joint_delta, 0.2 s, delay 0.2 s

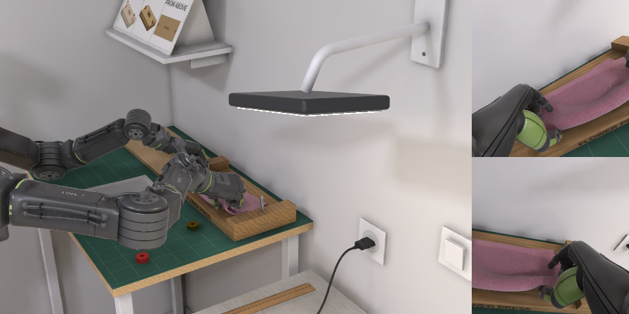R joints 80 42 -91 96 37 -52 96, 625 -133 55, 25 37 -89, 95 -27 15, 21, tips 15 22 125, 15 73 125, 7 43 70, -10 41 62, -21 40 57. L joints 51 13 -41 87 19 -76 45, 627 49 51, 17 -18 -97, -99 0 -17, 21, tips 15 -22 124, 15 -73 125, 6 -43 71, -10 -41 63, -21 -39 57. Torso joints 407. Base. Camera -64 -1379 805, 46 79 -40, 86 -51 -3

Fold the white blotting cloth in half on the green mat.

R514510508526515478496510t500493500i500505500m499501503r500500503l500500502 L507502505526506469503510t500507500i500495500m500499503r500500502l500500501 B500500500
